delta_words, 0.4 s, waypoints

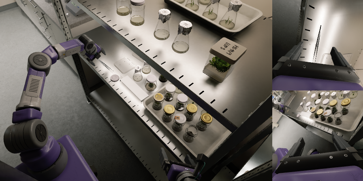R 147 697 226, -7 62 78, 95 29 -14, 94. L -252 872 941, 13 91 40, 68 -37 64, 94. Camera 952, 0 79 61, 100 -1 0

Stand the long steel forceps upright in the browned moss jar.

R right 11 down 30 near 5 close 4 L right 4 down 14 away 6 tipaway 0 close 38
